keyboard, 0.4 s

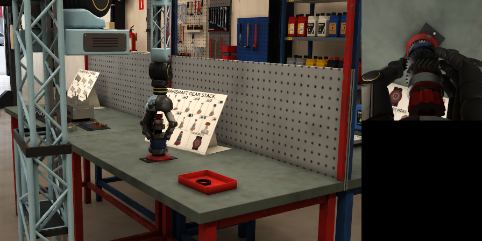R -92 432 2134, -2 100 -1, -90 -2 43, 63, tips 0 -41 175, 30 34 177, 0 46 179, -30 34 177. Camera 544, 0 17 99, 100 -1 0

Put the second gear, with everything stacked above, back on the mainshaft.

> f4 z22 thumb 0 -50 17 index 0 68 3 middle 0 45 10 ring 0 66 2
